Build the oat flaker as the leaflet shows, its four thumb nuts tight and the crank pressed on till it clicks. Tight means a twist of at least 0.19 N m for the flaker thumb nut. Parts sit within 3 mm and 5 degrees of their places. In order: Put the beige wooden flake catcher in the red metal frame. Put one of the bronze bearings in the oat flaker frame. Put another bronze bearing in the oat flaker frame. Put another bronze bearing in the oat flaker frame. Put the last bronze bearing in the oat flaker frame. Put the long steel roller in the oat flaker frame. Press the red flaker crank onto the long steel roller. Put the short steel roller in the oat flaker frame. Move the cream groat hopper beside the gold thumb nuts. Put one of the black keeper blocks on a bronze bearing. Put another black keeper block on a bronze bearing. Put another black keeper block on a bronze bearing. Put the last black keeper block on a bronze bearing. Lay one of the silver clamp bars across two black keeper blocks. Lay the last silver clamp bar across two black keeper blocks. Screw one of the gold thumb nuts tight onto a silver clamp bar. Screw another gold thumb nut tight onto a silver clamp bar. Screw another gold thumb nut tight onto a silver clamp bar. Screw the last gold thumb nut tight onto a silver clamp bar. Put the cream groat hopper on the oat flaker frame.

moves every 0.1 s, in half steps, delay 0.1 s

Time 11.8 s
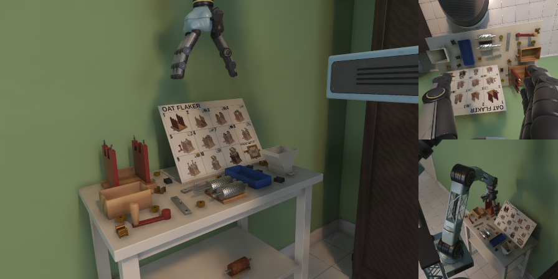C512 R498490463500600500409500459152t500408676i530590678m500590678r470590678e575349414

hold
B500500501
B500500505
B500500511
B500500517
B500500523
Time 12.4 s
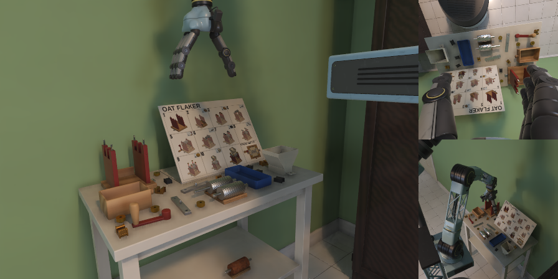C512 R495490459500600500410500456152t500408676i530590678m500590678r470590678e573349412

B500500528
R499500498 B500500533
B500500538
B500500542
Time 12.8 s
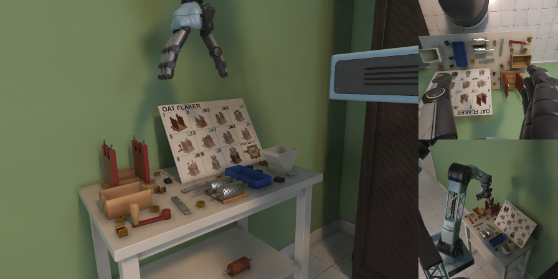C512 R487490445500600500415500448152t500408676i530590678m500590678r470590678e570349407

B500500547
B500500552
R501500497 B500500556
B500500560
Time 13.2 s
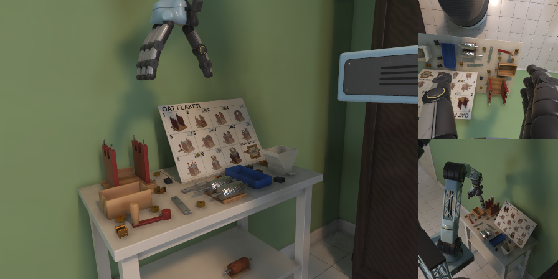C512 R478490426500600500422500437152t500408676i530590678m500590678r470590678e565349397

B500500563
R500498500 B500500566
B500500570
B500500573
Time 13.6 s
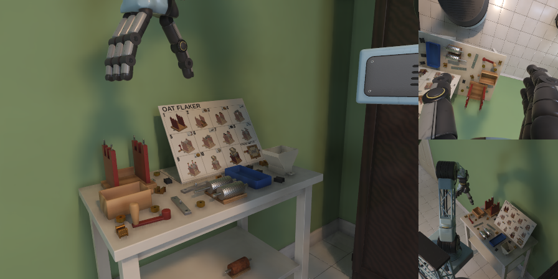C512 R470490395500600500436500423152t500408676i530590678m500590678r470590678e561349384

B500500575
B500500576
B500500578
R502500499 B500500579
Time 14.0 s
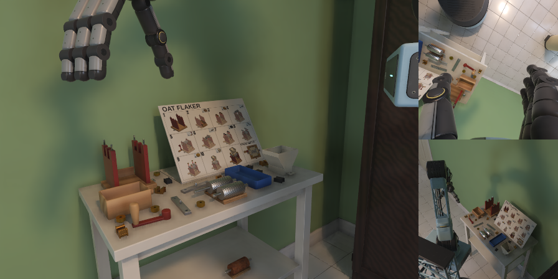C512 R469490354500600500458500409152t500408676i530590678m500590678r470590678e559349368

B500500580
B500500581
B500500581
B500500580
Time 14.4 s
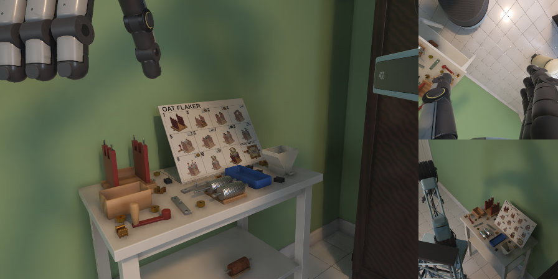C512 R477490320500600500479500402152t500408676i530590678m500590678r470590678e562349351

B500500579
B500500579
B500500577
B500500575
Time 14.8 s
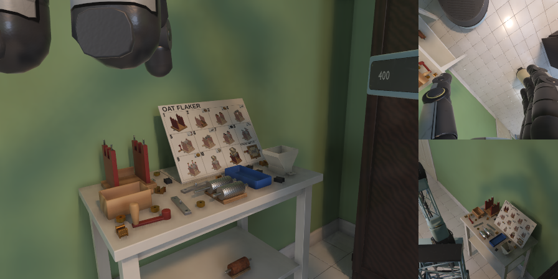C512 R496490281500600500506500400152t500408676i530590678m500590678r470590678e569349336

B500500573
B500500571
B500500568
B500500564
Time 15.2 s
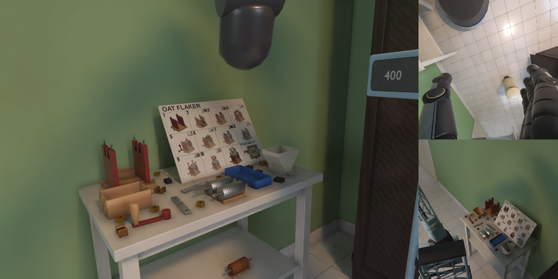C512 R519490254500600500527500404152t500408676i530590678m500590678r470590678e578349324

R498500501 B500500560
B500500557
B500500553
B500500549
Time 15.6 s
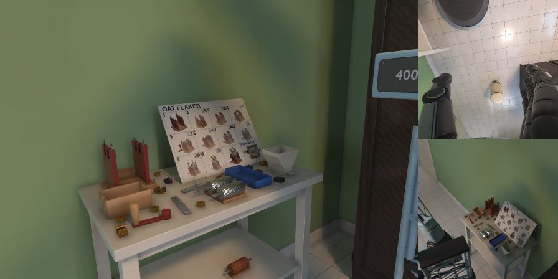C512 R541490237500600500544500410152t500408676i530590678m500590678r470590678e587349315

R499498503 B500500544
B500500539
R498500501 B500500534
B500500529
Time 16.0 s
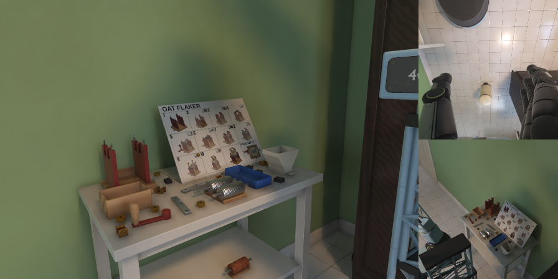C512 R557490228500600500554500416152t500408676i530590678m500590678r470590678e594349311

R498500501 B500500524
B500500518
R497500502 B500500513
B500500507
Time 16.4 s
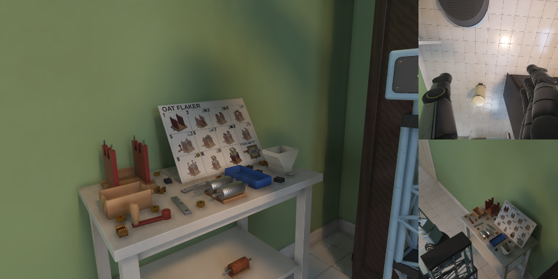C512 R565490224500600500559500419152t500408676i530590678m500590678r470590678e597349309

B502500502
B508500500
B518500500
B530500500
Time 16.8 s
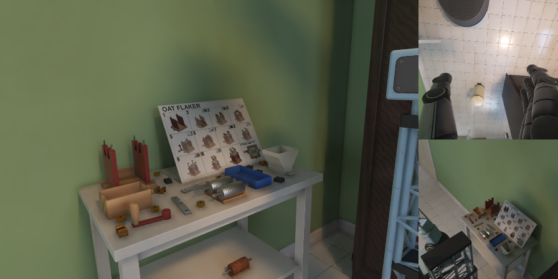C512 R564490221500600500560500420152t500408676i530590678m500590678r470590678e594349307

B540500499
B548500499
B555500500
B561500500
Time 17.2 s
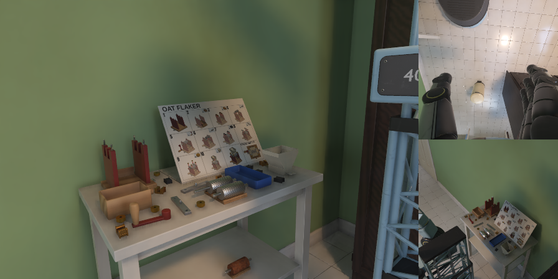C512 R549490211500600500560500420152t500408676i530590678m500590678r470590678e578349294

R499500498 B564500500
B566500500
B566500500
B564500500
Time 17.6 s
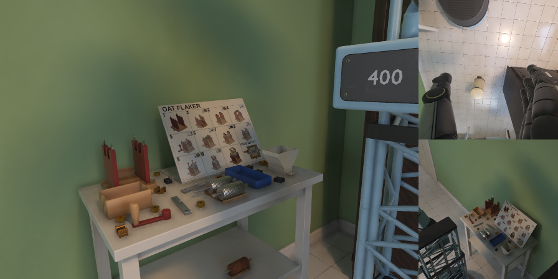C512 R527490194500600500560500420152t500408676i530590678m500590678r470590678e555349277

B559500500
B553500500
B545500500
B536500500
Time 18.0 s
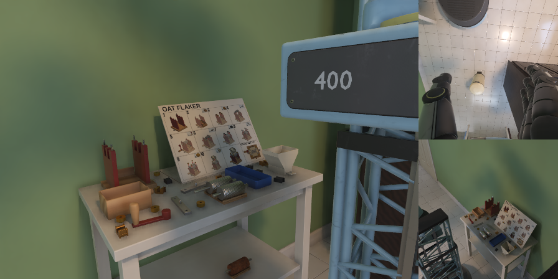C512 R507490179500600500560500420152t500408676i530590678m500590678r470590678e536349263

B526500500
B515500500
B506500499
B501500492
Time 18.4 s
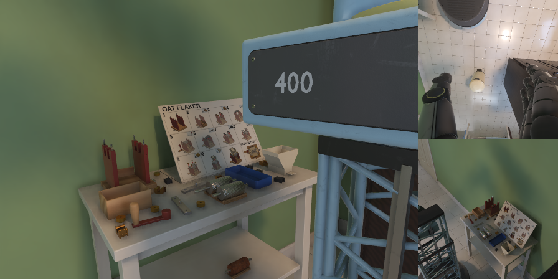C512 R499490173500600500560500420152t500408676i530590678m500590678r470590678e530349259

B499500481
B499500470
R497500502 B500500460
B500500451
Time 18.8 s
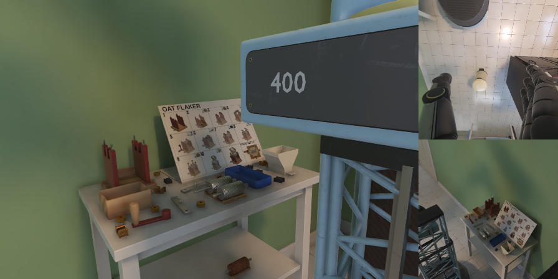C512 R489490178500600500554500416152t500408676i530590678m500590678r470590678e525349262

R497500502 B499500443
B499500436
B500500431
B500500428
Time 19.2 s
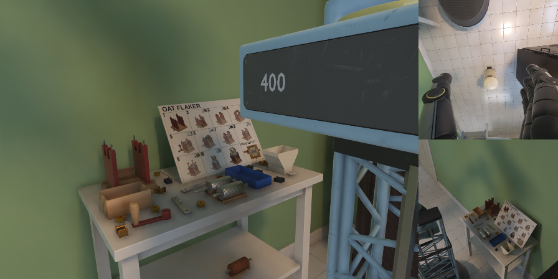C512 R465490193500600500538500408152t500408676i530590678m500590678r470590678e515349270

R498500501 B500500427
B500500427
B500500429
B500500433
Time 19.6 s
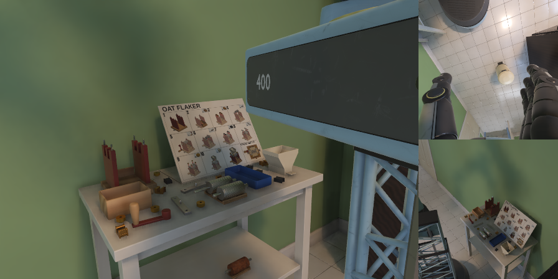C512 R439490218500600500517500401152t500408676i530590678m500590678r470590678e505349281

B500500439
B500500446
B500500454
R502500499 B500500464
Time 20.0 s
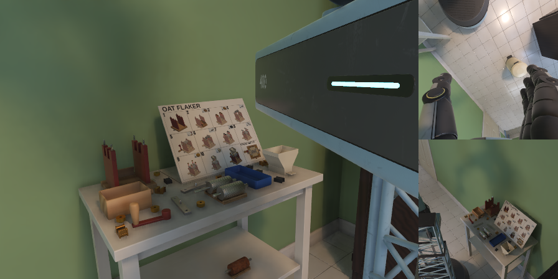C512 R423490242500600500499500400152t500408676i530590678m500590678r470590678e499349291

B500500474
B500500485
R502498496
hold
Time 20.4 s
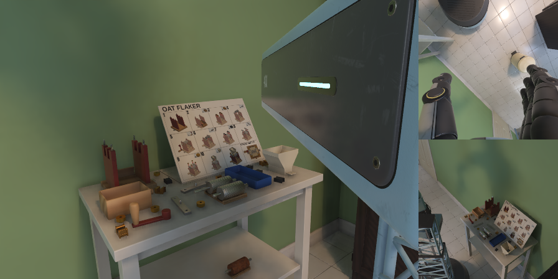C512 R418490251500600500492500400152t500408676i530590678m500590678r470590678e498349295

hold
hold
R503486521
R508474544
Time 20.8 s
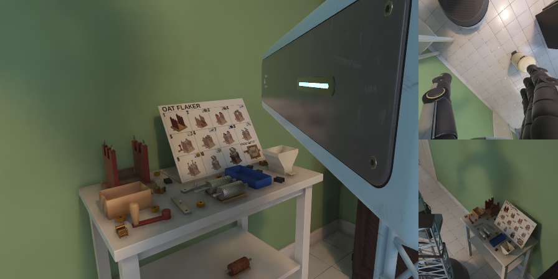C512 R418490251500600500492500400152t500408676i530590678m500590678r470590678e499348296

R513470576
R515476603
R517484618
R521488623
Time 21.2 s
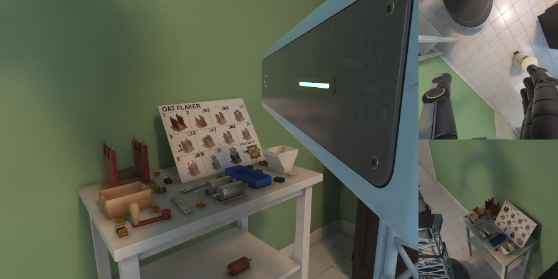C512 R421484269500600500492500400152t500408676i530590678m500590678r470590678e507343306

R522490625
R520492626
R518494627
R520496626
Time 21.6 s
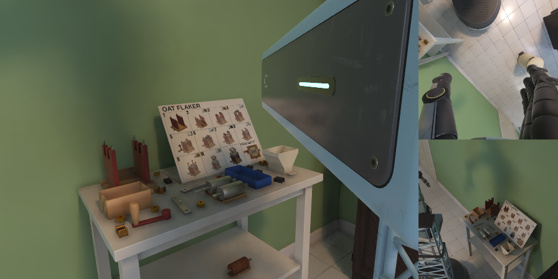C512 R426482300500600499492499400152t500408676i530590678m500590678r470590678e516340315

R520496626
R520496626
R520498626
R520498626
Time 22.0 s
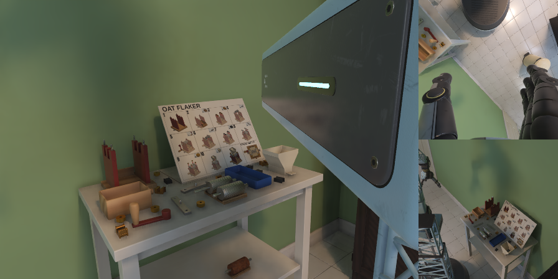C512 R431481324500600499492499400152t500408676i530590678m500590678r470590678e521339321

R520498626
R520500626
R520500626
R520500626
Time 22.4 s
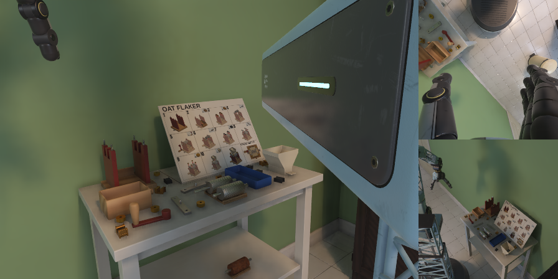C512 R436481355500600499492499400152t500408676i530590678m500590678r470590678e521339326

R520500626
R517502625
R518502627e468510524
R520502626
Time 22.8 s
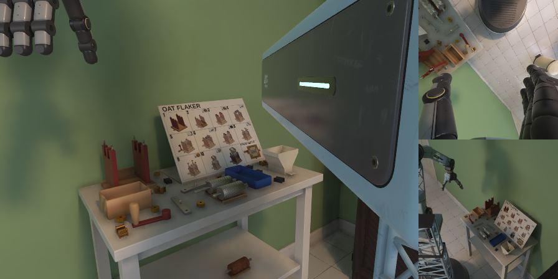C512 R441481383500600499492499400152t500408676i530590678m500590678r470590678e516340332

R521502623
R520502626
R518502627
R520502626
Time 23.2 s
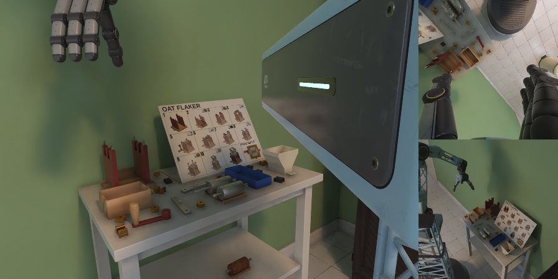C512 R445482407500600499492499400152t500408676i530590678m500590678r470590678e508344342

R522504625
R522504625
R520504626e463530559
R519504624e464534564
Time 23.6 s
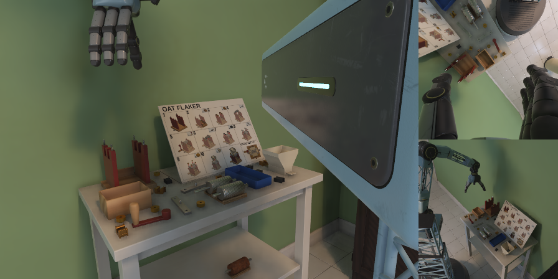C512 R450482434500600499492499400152t500408676i530590678m500590678r470590678e500350355

R520506619501498502500e470536567
R521506611
R517508590
R510508564
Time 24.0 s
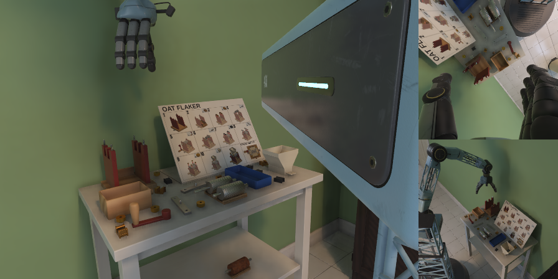C512 R454484462500600499493499400152t500408676i530590678m500590678r470590678e494358370

R502504531
R501500509
hold
hold
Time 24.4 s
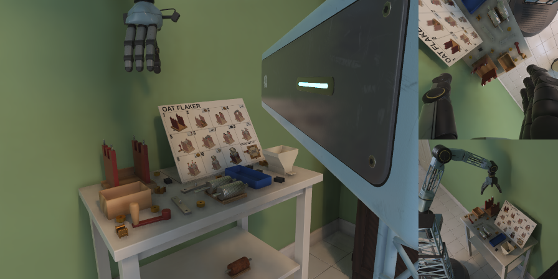C512 R455484466500600499493499400152t500408676i530590678m500590678r470590678e494359372

hold
R500506500e498506497
R499518498e498518497
R499532498e499532498
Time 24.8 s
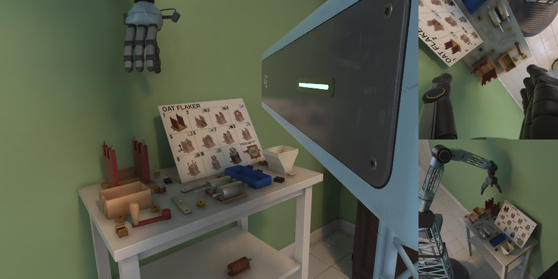C512 R455485466500600500493500400152t500408676i530590678m500590678r470590678e494361372

R500542500e500540500
R501550502e499544503
R500550500e499544503
R500544500e500542500
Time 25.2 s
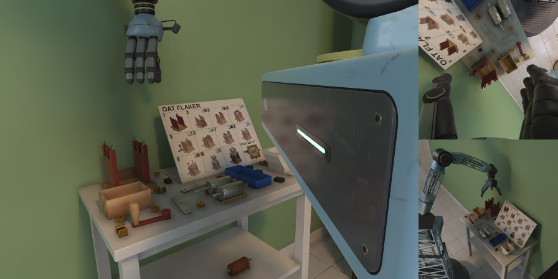C512 R455495466500600500493500400152t500408676i530590678m500590678r470590678e493371373

R502540499e499540498
R502540499e500540500
R500540500e500540500
R500540500e500540500
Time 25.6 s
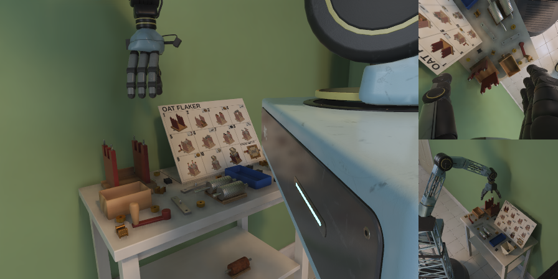C512 R455506466500600500493500400152t500408676i530590678m500590678r470590678e493380373

R500538500e502540499
R500540500e502540499
R500538500e500540500
R499538498e499540498
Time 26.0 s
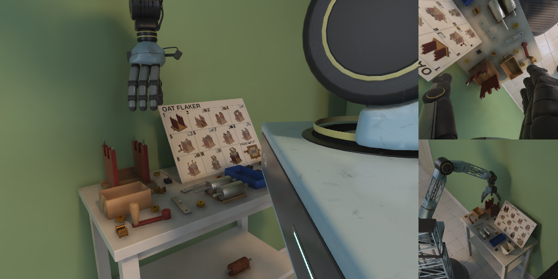C512 R455515466500600500493500400152t500408676i530590678m500590678r470590678e493388373

R499538498e501540497
R500534500e503540498
R501522502e502530496
Re501514497
